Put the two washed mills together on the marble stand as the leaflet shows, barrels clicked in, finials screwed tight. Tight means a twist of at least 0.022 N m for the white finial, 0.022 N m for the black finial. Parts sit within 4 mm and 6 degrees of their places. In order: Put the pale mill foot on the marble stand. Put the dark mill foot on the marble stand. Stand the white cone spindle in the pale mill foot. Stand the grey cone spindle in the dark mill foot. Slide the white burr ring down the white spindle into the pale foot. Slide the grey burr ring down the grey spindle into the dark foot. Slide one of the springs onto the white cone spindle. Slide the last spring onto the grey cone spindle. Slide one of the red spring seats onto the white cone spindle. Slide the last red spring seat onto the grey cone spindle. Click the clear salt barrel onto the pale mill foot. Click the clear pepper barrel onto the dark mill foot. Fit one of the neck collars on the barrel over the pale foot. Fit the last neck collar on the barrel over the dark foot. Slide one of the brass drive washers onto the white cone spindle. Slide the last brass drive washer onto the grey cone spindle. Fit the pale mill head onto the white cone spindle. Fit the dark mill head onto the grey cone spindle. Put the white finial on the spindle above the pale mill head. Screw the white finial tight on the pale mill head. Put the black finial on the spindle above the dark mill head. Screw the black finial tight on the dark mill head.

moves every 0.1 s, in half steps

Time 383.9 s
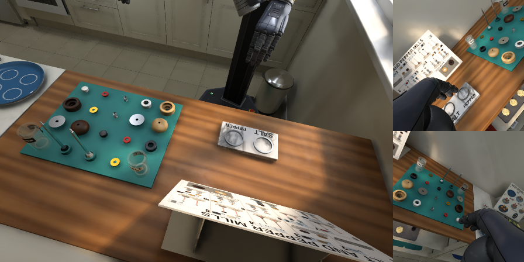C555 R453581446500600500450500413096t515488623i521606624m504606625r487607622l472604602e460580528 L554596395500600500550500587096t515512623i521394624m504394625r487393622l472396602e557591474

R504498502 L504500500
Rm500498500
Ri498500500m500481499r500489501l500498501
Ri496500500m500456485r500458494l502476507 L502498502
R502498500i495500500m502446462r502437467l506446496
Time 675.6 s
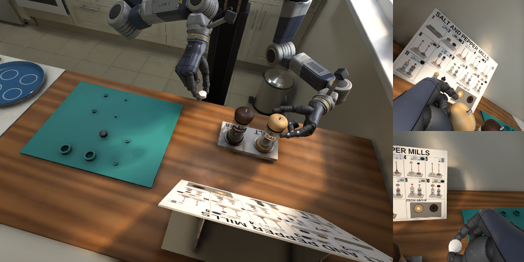C555 R513608356535588469433501425009t516530625i515564626m507545563r490543556l478542551e447594422 L569618339402521499499499600050t515498624i515408625m506457574r490460566l479461559e597625438

R600478471498522500500e603468411
R600480473500520500500e605468427
R600486473e600468443
R600492473498502500500e592472459
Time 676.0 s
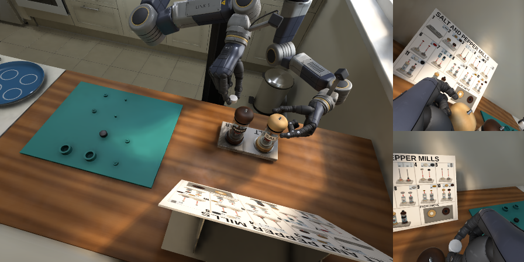C555 R534604349530588465424500435009t516530625i515564626m507545563r490543556l478542551e470587406 L569618339402521499499499600050t515498624i515408625m506457574r490460566l479461559e597625438

R592496477e584474471
R584498481e576476481
R566500486e560482488
R546500490e542488494
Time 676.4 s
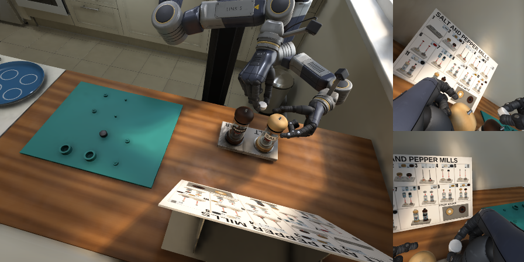C555 R553604344530588464424500435009t516530625i515564626m507545563r490543556l478542551e486582401 L569618339402521499499499600050t515498624i515408625m506457574r490460566l479461559e597625438

R522500496
hold
hold
hold
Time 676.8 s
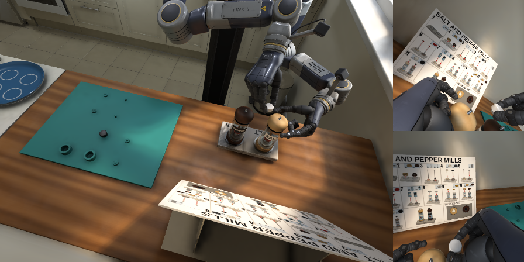C555 R556604343531588464424500435009t516530625i515564626m507545563r490543556l478542551e489581401 L569618339402521499499499600050t515498624i515408625m506457574r490460566l479461559e597625439

hold
Rt500509497i501490497
hold
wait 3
R496498504 L496498504
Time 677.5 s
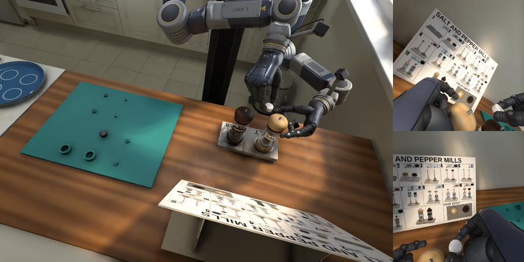C555 R556604343531588464424500435009t516530624i515563626m507545563r490543556l478542551e489581401 L569618339402521499499499600050t515498624i515408625m506457574r490460566l479461559e597625438

hold
hold
L498498502
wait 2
R512502500 L496498504
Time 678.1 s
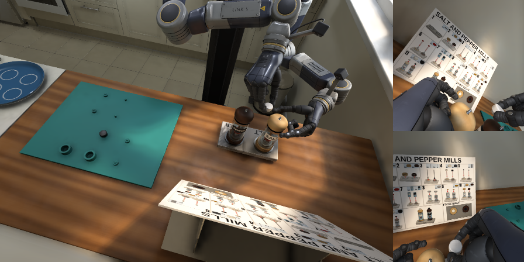C555 R555604343531588464424500435009t516530624i515563626m507545563r490543556l478542551e489581401 L569618339402521499499499600050t515498624i515408625m506457574r490460566l479461559e596625439

R528504496 L494498506498500500500
R538504492
R542504492
R536506494t499509498 L498498502
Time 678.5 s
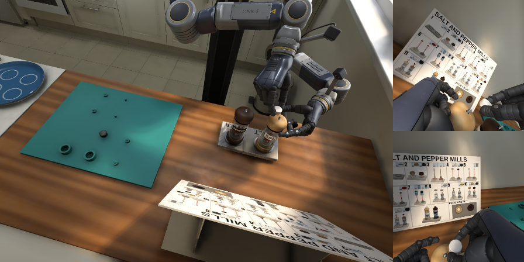C555 R563605341530588464424500435009t516530624i515563626m507545563r490543556l478542551e496579401 L568618340402521499499500600050t515498624i515408625m506457574r490460566l479461559e596625439

R526504496
R512506498
R500510502
R498514504
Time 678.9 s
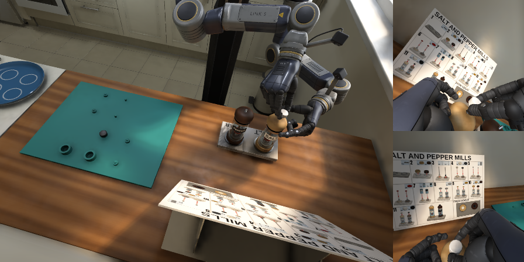C555 R567608341530588464424500435009t515529624i515563626m507545563r490543556l478542551e500579401 L568618340402521499499500600050t515498624i515408625m506457574r490460566l479461559e596625439

R498512502
R498508502
hold
hold
